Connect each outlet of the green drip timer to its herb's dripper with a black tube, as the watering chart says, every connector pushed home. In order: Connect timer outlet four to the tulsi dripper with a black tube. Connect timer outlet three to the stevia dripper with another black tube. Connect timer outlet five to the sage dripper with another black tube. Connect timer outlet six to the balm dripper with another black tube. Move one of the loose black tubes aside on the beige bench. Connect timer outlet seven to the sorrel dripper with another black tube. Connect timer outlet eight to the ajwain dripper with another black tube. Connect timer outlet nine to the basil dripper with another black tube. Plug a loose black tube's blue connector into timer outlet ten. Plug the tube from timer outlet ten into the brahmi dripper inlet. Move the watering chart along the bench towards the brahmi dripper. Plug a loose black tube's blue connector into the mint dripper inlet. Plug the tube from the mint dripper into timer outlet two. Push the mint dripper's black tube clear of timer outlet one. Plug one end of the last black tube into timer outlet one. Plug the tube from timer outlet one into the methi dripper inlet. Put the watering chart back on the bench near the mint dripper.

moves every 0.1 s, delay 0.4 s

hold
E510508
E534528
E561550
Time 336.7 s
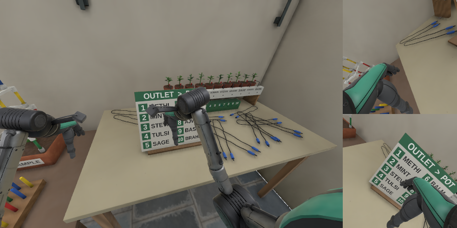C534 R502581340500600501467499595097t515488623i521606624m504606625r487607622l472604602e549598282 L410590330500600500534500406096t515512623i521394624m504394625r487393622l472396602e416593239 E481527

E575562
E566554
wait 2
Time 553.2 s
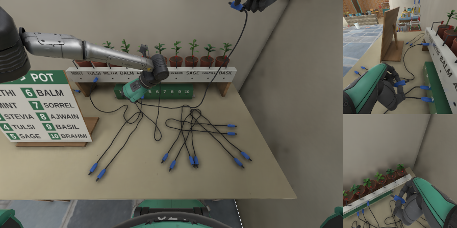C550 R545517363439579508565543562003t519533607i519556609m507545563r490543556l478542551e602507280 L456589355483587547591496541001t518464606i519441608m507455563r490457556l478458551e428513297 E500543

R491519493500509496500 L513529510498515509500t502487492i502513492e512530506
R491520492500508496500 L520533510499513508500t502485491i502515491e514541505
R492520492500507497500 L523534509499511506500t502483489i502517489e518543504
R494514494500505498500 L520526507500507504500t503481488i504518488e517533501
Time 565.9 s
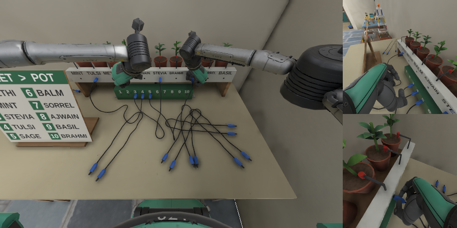C550 R527590382473590535596528502002t518534607i518556609m507545563r490543556l478542551e570530300 L458568358509582557600494493014t517474606i517432608m507456574r490460566l479461560e406518289 E500543

R498497509
R498497508501499500500
hold
hold
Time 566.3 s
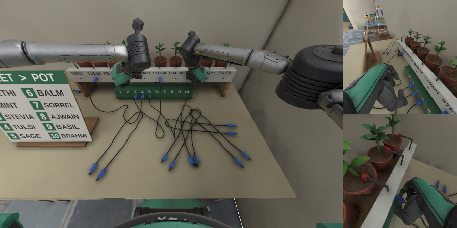C550 R527590384473590535596528502002t517535606i518557610m507545563r490543556l478542551e568530301 L458568358508582557600494493014t517474606i517432608m507456574r490460566l479461560e406518289 E500543

hold
R498498505
R499498502
R499498499
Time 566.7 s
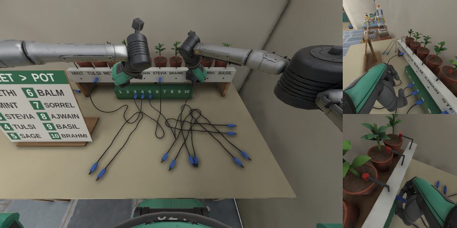C550 R527590384473590535596528502002t516535606i518557610m507545563r490543556l478542551e567530301 L458568358508582557600494493014t517474606i517432608m507456574r490460566l479461560e406518290 E500543

R499498497
R499498497
hold
R499498498
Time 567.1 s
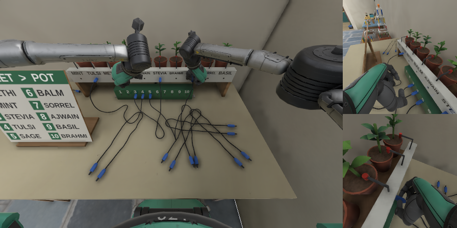C550 R527590383473590535596528503002t516535606i518557610m507545563r490543556l478542551e568530300 L458568358509582557600494493014t517474606i517432608m507456574r490460566l479461560e406518289 E500543

Rt503523484
R500499499
hold
hold
hold
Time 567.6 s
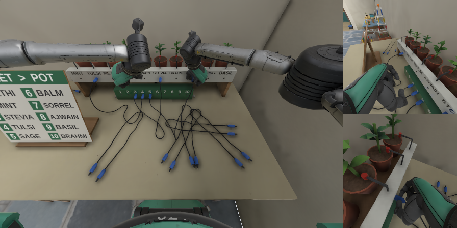C550 R527590382473589535596528503002t518535607i518557610m507545563r490543556l478542551e570530300 L458568357509582557600494493014t517474606i517432608m507456574r490460566l479461560e406518289 E500543

R500499499
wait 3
Rt502522485i505477482
Rt501512494i503488493
Rt500499500i500499500
Ri499501500
Rt499498500
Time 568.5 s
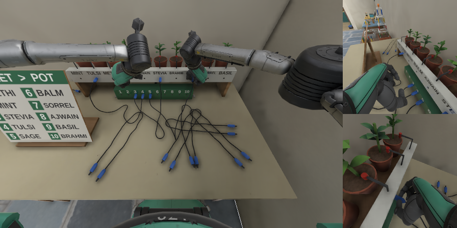C550 R527590383472590535596528503002t518535607i518557610m507545563r490543556l478542551e570530300 L458568357509582557600494493014t517474606i517432608m507456574r490460566l479461560e406518289 E500543

Rt500498500i499502499
Rt500496500i499503499
Rt499492500i498511498m500499505r500500503l500500502
Ri497510498m500499506r500498506l501498505
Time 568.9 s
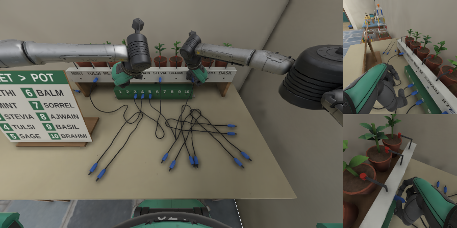C550 R527590383473589535596528503003t518533607i520558611m507545563r490543556l478542551e570530300 L458568358509582557600494493014t517474606i517432608m507456574r490460566l479461560e406518289 E500543

Rt500497499i499506498m500500507r500496505l501497505
Rm500500506r500498505l501498505
R501498499i500499500m500500505r500500502l500500503
R501495497t500501500r500500502l500500502
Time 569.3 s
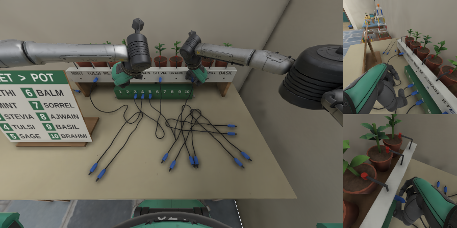C550 R527590383472589535596528503010t517529607i519562609m507544564r490543557l478542551e570530300 L458568358509582557600494493014t517474606i517432608m507456574r490460566l479461560e406518289 E500543

R502490496m500500502r500500502l500500502
R504486494r500500502
R505484494r500500502
R504483493 L501500500
